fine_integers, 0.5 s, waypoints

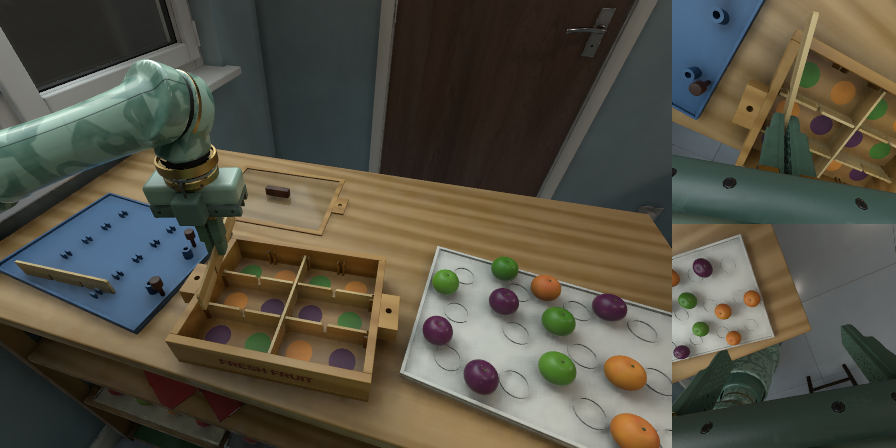R 542 -384 303, 0 0 -100, 0 -100 0, 110. L 427 346 115, 1 0 -100, 46 -89 0, 3. Base. Head 26 41. Camera 197 37 456, 68 33 -66, 44 -90 0
54225,-38439,30272,31414,-3,-19,11000,42713,34571,11533,30531,7361,86,276,0,0,0,4550,7179

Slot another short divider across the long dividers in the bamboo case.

54262,-38409,30271,31434,-7,21,11000,41828,29496,10183,31157,4076,-21,0,1,41,3,4549,7180
